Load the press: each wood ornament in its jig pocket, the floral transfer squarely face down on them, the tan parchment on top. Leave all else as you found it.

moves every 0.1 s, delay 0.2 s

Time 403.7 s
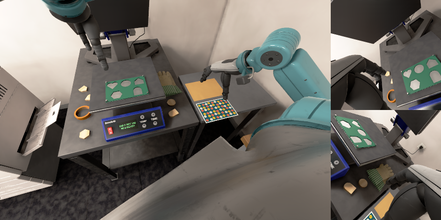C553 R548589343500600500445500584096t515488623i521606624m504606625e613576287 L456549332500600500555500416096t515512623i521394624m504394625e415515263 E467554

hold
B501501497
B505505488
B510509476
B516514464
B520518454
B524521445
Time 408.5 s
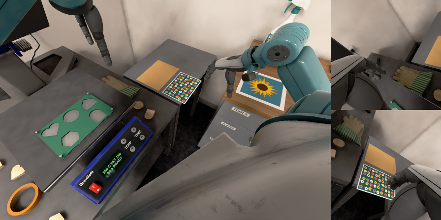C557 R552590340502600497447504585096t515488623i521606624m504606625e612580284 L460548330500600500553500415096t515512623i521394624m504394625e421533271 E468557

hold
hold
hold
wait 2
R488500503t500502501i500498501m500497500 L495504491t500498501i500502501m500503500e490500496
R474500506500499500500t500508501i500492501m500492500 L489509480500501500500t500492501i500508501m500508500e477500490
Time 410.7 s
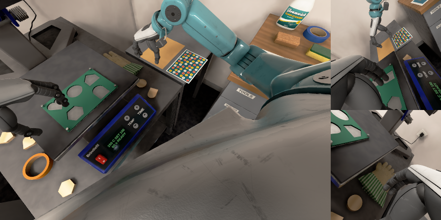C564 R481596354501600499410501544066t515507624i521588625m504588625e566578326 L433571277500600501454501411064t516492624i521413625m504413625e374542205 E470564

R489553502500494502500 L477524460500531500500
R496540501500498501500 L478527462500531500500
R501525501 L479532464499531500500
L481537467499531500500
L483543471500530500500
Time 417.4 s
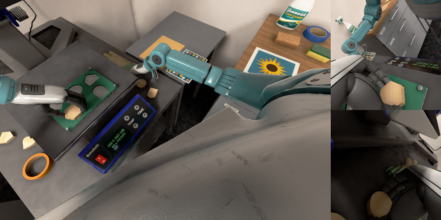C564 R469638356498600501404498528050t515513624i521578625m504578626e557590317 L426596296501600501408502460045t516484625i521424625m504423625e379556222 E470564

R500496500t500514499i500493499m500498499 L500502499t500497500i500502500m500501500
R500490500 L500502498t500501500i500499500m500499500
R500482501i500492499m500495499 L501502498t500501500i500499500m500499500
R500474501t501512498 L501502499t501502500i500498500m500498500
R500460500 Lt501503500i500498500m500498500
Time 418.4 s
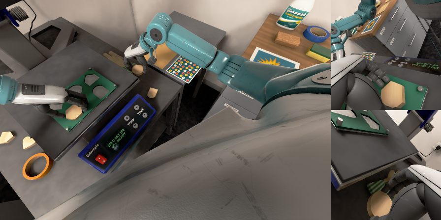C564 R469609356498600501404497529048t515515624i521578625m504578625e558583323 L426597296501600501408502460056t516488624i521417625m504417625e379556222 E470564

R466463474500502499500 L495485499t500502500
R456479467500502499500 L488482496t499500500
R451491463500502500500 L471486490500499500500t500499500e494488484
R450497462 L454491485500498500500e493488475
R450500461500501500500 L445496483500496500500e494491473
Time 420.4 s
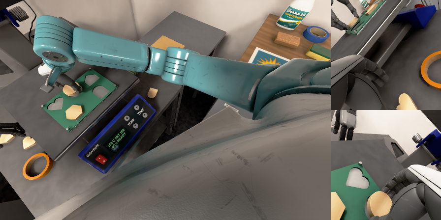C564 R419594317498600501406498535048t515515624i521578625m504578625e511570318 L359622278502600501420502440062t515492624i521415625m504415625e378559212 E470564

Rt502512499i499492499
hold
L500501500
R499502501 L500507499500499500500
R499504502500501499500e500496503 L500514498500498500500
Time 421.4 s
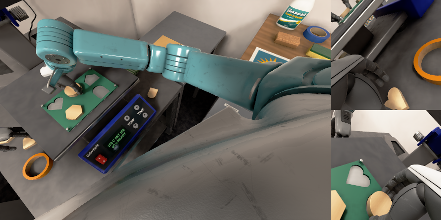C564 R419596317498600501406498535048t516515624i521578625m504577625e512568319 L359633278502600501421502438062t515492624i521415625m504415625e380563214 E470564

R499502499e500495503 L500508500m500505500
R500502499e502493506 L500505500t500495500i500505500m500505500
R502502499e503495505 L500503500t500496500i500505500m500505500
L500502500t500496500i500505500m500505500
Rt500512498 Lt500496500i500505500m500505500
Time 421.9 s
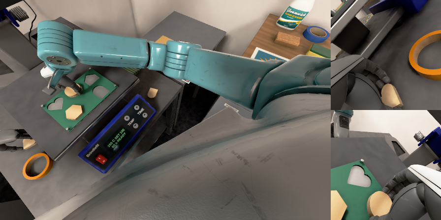C564 R418597317498600501406498535048t516515624i521578625m504577625e512566320 L359638278502600501421502438050t515486624i521421625m504421625e381566217 E470564

Lt500501500i500505500m500500499
Lt500498500i500501500m500501500
Rt500509499i500494499m500496499 L500499500t500493499i500503499m500502499
R501502501t500503500i500498500m500499500 L500496500t501487498i499505498m500504499
R501502502t500499500i500501500m500501500 L500491500i499507499m500504499
R500502503i500501500m500501500 L500484500t501488499i499508499m500505499
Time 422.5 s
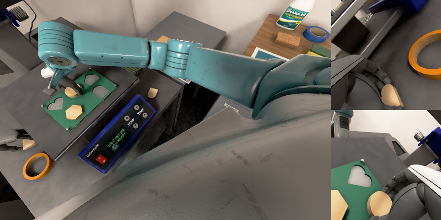C564 R419597317498600501406498535048t516515624i521578625m504578625e512566321 L359638278502600501421502438045t515485624i521425625m504424625e382566217 E470564

Rt500498500i500501500m500502500 L500476500500499500500i500508499
R500501501t499497500i500502500m500502500 L500462500500495500500
R500501500t499494500i500505500m500505500 L501450501500490500500t500488498
Rt498494500 L504446502500483500500
Rt498494500 L508446504500478500500
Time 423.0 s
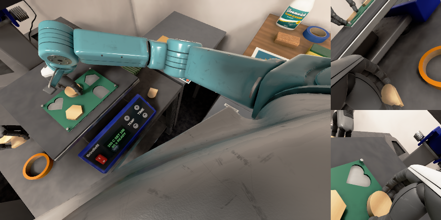C564 R418597317498600500406498535053t517513624i521581625m504581625e512566321 L359624278501600501425501434043t516484624i521426625m504425625e379561211 E470564

R501497500 L515449507501475499500e495474469
R502492500t499494500i500501500m500502500 L522453512501474499500
R504485501t500497500i500502500m500503500 L531461516500474499500
R510481504t500504500i500497500m500498500 L539469520500474499500
R528485510t501507500m500498500 L544480523500474499500
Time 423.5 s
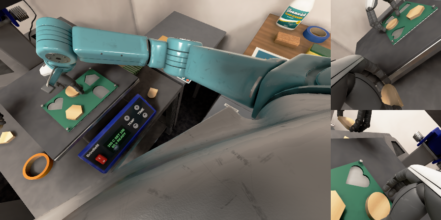C564 R419594317498600501406498535064t514506624i521585625m504585625e512565321 L367596282500600502459501409043t515484624i521426625m504425625e376548194 E470564

R545491516t500503500i500498500 L547489525500474499500
R554496520t500503500i500498500m500499500 L549496526500475499500
R556499520500499500500t500501500i500499500m500498500 L549500526501475499500
R557500520e557503515 L548502526501479500500
R558500521499499499500 L545505525501485500500
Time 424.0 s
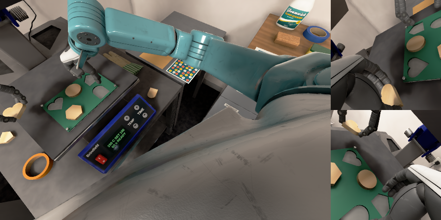C564 R439589325498600501406497535057t515511624i521582625m504584625e527566329 L391589295499600501505501400043t515484624i521426625m504425625e375547198 E470564

R558501521499499499500i500501500 L533511519501491500500
R557503520500499499500 L519515510e505509519
R554510519500499499500 L508510503
R550521517 L502503501
R538537513500499499500
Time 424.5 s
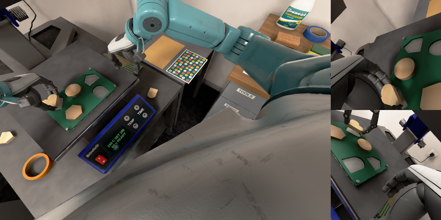C564 R470589336498600501406498533056t515511624i521582625m504582625e559567334 L409594305499600502525502403043t515484624i521426625m504425625e377554217 E470564

R525550509
R512556505500499500500
R504555501
R500544500
R500530500
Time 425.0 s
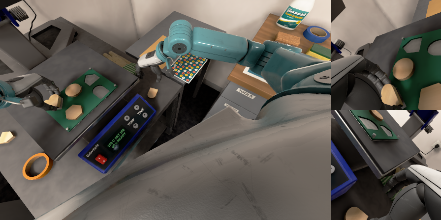C564 R485613341498600501405498532056t515511624i521583625m504582625e580571326 L409594305499600503524503403043t515484624i521426625m504425625e377554217 E470564

R500514500
hold
hold
R499508499 L499502501499500501500
R499515499 L499504502499499503500
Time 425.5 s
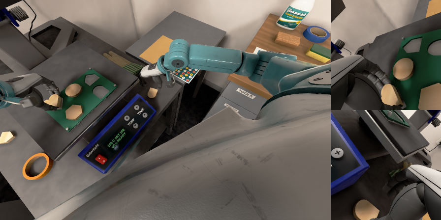C564 R485624341498600501405498532056t515511624i521583625m504582625e580576323 L409594305499600502524503403043t515484624i521426625m504425625e377554217 E470564

R499520500 L500505501
R499521500500499500500 L500506500499500501500
R499519499 L500505499
R500516500t500503500i500497500m500497500 L500504500
R501512500t500505500i500495500m500495500 L499502501
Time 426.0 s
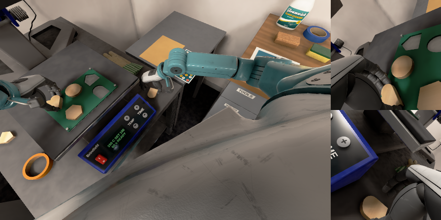C564 R484633341498600501405498531056t515511624i521583625m504582625e579579321 L409596305496600501525502403043t515484624i521426625m504425625e378555219 E470564

R500509500t500505500i500495500m500495500
R500505500t500505500i500495500m500495500 L499502499
R500503500t500504500i500495500m500495500 L499502498
Rt500504500i500495500m500495500 L500502498
Rt500503500i500495500m500495500
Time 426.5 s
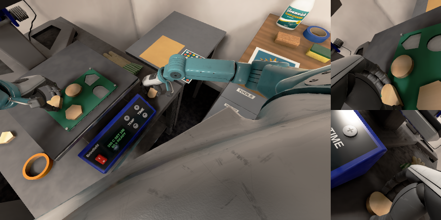C564 R485638341498600501405498531044t515517624i521576625m504576625e579581319 L409596305496600501525502403043t515483624i521426625m504425625e378555219 E470564

Rt500499500i500495500m500499500
Rt500503500i500499500
R500499500t500508499i500497499m500498499 Lt500491499i499505499m501504499
R500496500t501514498i500495499m500496499e500495503 L501502500t500497500i500502500m500501500
R500491501t501512498i500494499 Lt500501500i500499500m500499500
R501483502t501512498i500492499m500494499 L501502501t500501500i500499500m500499500
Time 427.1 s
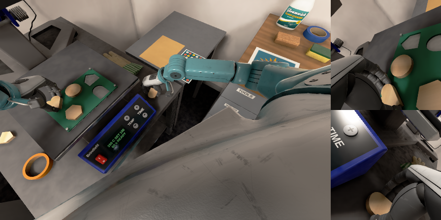C564 R485638341498600501405498531039t515518624i521573625m504573626e579581319 L409596305496600501525502403043t515484624i521426625m504425625e378555219 E470564

R502474503500502500500 L500502502t500502500i500498500m500498500
R503461506500509500500 L499502501t501502500i500498500m500498500
R504451507499517500500 L499502499t501505500i500494500m500495500
R504449506500526500500
R502453504500531499500 L500501499t500505500
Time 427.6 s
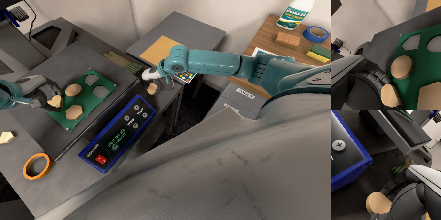C564 R485626342498600501407498536037t515520624i521572626m504572626e580577322 L409597306496600501525501403048t515486624i521423625m504422625e378556219 E470564

R497455503500534500500 L500497499
R492457500500534500500 L499492499t500505501i500498500m500498500
R484462493500534499500 L497485495t500503500i500496500m500496500
R477468488500533499500e432498511 L495481490t500501500m500497500
R473478485500528499500e442480516 L490485481500501499500t500499500
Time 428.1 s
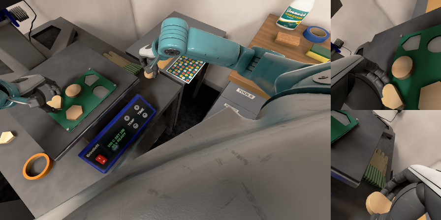C564 R485601344498600501441498580037t515520624i521572626m504572626e570576326 L409595305496600501525501403059t515492624i521418625m504418625e378555219 E470564

R475488486500522499500e458452524 L486492474500502499500
R478492487500520500500e466436525 L485495470500503499500
R476495486500523500500e458433516 L482496464500504499500
R469497482499529500500e442436501 L476497453499505499500
R464498478500534500500e434445486 L471497445499506499500
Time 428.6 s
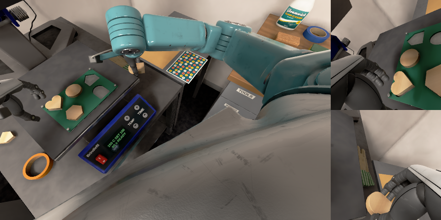C564 R473590337500600502486498599037t516520624i521572626m504572626e543559336 L403589294497600501522502403062t515492624i521415625m504415625e375549206 E470564

R462498476501535500500e433459473 L471497443499507498500
R460500475500532500500e437475464 L472497444499507498500
R457503474500527501500e443489458 L472497446499506499500
R461507477500518501500e454499460 L475498453
R473512483500509501500 L481498465
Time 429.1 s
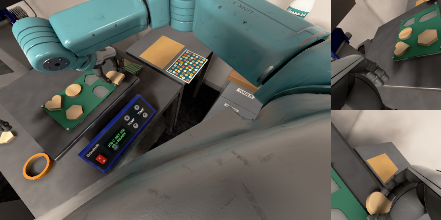C564 R454589325502600502544498590037t516520624i521572626m504572626e509534327 L389587266500600500511500401062t515492624i521415625m504415625e382534170 E470564

R486513491 L489499479
R495507498 L496500492499501500500
hold
hold
hold
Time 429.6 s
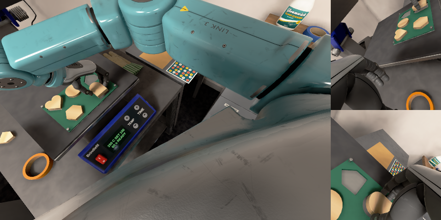C564 R441594318501600501559498581037t516520624i521572626m504572626e495536313 L381586250500600500508500400062t515492624i521415625m504415625e392524156 E470564

R500502500500495500500
R500504501500491500500
R500505501
R501506501
R500505500
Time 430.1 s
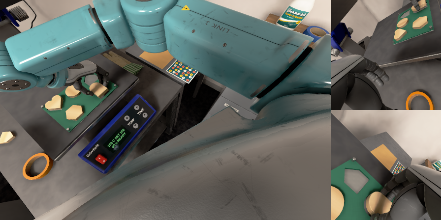C564 R441595318501600501553498585037t516520624i521572626m504572626e496536315 L381586250500600499507499400062t515492624i521415625m504415625e392524156 E470564

R500503500
R500502501
R500501502
R499501501
R499501499t500509499i500494499m501496499
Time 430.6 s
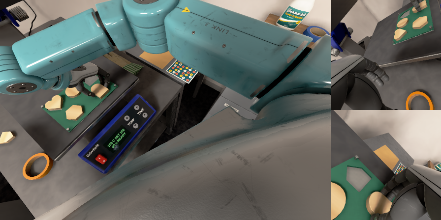C564 R441597318501600501552498585037t515520624i521572626m504572626e496537315 L381586250500600499507499400062t515492624i521415625m504415625e392524156 E470564

R500501498t500503500i500498500m500499500
R501501498t500499500i500501500m500501500
R502501499t500499500i500501500
R502501501t500498500i500502500m500502500
R500501501t500498500i500502500m500503500
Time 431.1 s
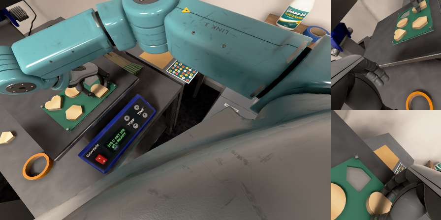C564 R441597318501600501552498585039t516519624i521573626m504573626e496537315 L381586250500600499507499400062t515492624i521415625m504415625e392524156 E470564

Rt500495500i500506500m500507500 L501500501
Rt500494500 L504499509
Rt499494500 L510499520
R499497500 L517499535501499500500
R500492501t499495500i500502500m500501500 L523498546501498500500
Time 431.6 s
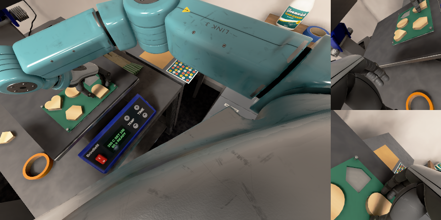C564 R442597318501600501552498585049t516515624i521578626m504579626e496537315 L382586251500600499507499400062t515492624i521415625m504415625e391525157 E470564

R503485505500499500500t500498500i500503500m500502500 L526497551501497500500
R508481511500496500500t500501500m500502499 L527496553501496500500
R516485521500486500500e525483524 L528496554501495500500e481529565
R522492530500475500500e538477532 L528497554501496500500
R523497531499467500500e546473532 L528497554501497500500
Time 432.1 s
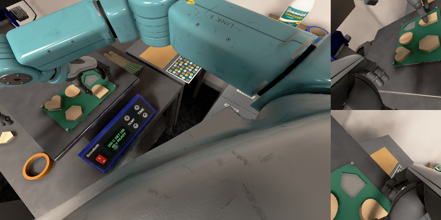C564 R443591320501600501550498587057t515510624i521582626m504582626e499534318 L394585275500600500512500401062t515492624i521415625m504415625e378539180 E470564

R521499528499464500500e549482529 L526497550501497500500
R520499525499463500500e554493527 L520497538
R520500525499463500500 L514499525
R519500525500463500500 L508500513
R519500525500463500500
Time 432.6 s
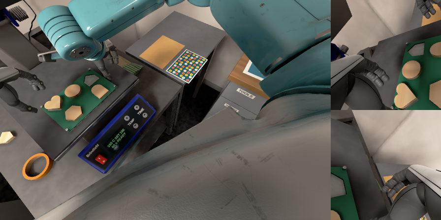C564 R454589335500600501493499600056t515511624i521582626m504582625e524524334 L407583302500600501518501402062t515492624i521415625m504415625e376549214 E470564

R519500525500463500500
R519500526500463500500e549501503
R518500525499463499500
R518499525499464499500
R519501525500467500500
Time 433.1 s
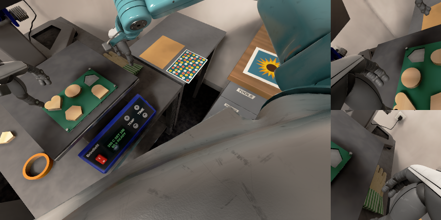C564 R465589349500600500430500572056t515511624i521582626m504582625e553525340 L409583305500600502518502402062t515492624i521415625m504415625e376550218 E470564

R520502527500470500500
R519503527500477500500
R516506523500487501500
R511507515
R506504507501498500500
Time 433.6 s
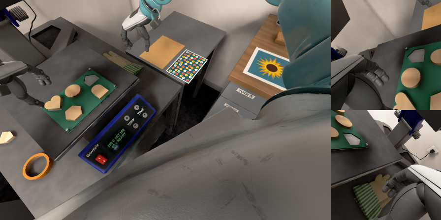C564 R475589363501600500403501523056t515511624i521582626m504582625e566529340 L409583305500600502518502402062t515492624i521415625m504415625e376550218 E470564

hold
hold
hold
L500507500
L499515500500499501500
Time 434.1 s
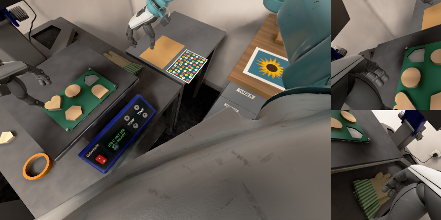C564 R478591368500600500402500518056t515511624i521582626m504582625e568531339 L409583305500600502518502402062t515492624i521415625m504415625e376550218 E470564

L499520499
L500521499
L500519500
L500516500t500497500i500503500m500503500
L500512500t500495500i500505500m500505500
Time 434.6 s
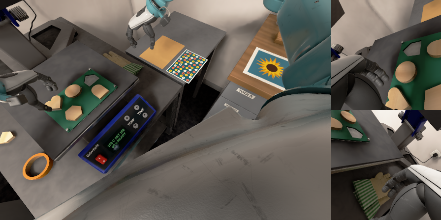C564 R478591368500600500402500518056t515511624i521582626m504582625e568531339 L409592305499600502518502402062t515492624i521415625m504415625e377553217 E470564

L500508500i500505500m500505500
L500505500t500495500i500505500m500505500
L501503500t500496500i500505500m500504500
Lt500496500m500503500
Lt500499500i500501500m500501500
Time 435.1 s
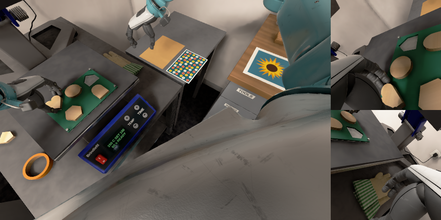C564 R478591368500600500402500518056t515511624i521582626m504582625e568531339 L409597305499600502518502402051t515487624i521421625m504421625e378556216 E470564

Lt500494500i500503500m500502500
Lt501490499i499506499m500504499
Lt501487498i499508499m500505499
L500502500501500500500t501490499i500506499
Lt500494500i500504500
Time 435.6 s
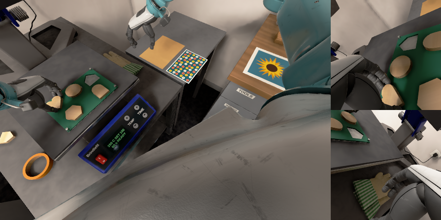C564 R478591368500600500402500518056t515511624i521582626m504582625e568531339 L409597305499600501518502402044t515483624i521425625m504424625e378556216 E470564

L499501500500501500500t500496500i500503500m500503500
L499502500500502500500t500497500i500502500
L498502501500502500500t500498500i500501500m500502500
L498502500500502500500t500498500m500501500
Lt500499500
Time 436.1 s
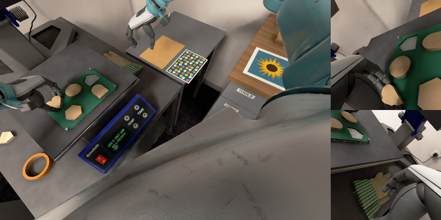C564 R478591368500600500402500518056t515511624i521582626m504582625e568531339 L409596305500600502517502401044t515484625i521425625m504424626e377556216 E470564

L499502500t499500500i500499500m500499500
Lt499501500
Lt499502500i500498500m500498500
Lt500503500i500497500m500497500
Lt500506500i500494500m500494500
Lt500506500
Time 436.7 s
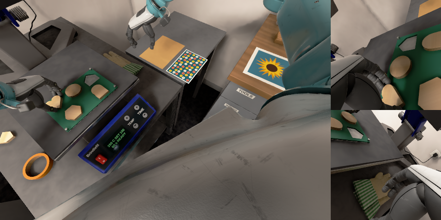C564 R478591368500600500402500518056t515511624i521582626m504582625e568531339 L408596305500600502515502401047t515485625i521424626m504423626e377555216 E470564

Lt500506500m500497500
Lt499504500
hold
Lm501500500
hold
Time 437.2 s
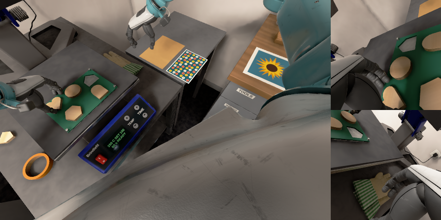C564 R478591368500600500402500518056t515511624i521582626m504582625e568531339 L408597305500600502515502401058t516491625i521418626m503417626e377555216 E470564

hold
L500501500t499500500
L499497500
L499492499t499502500i500497500m500497500
L497485494t500501500
L494482487
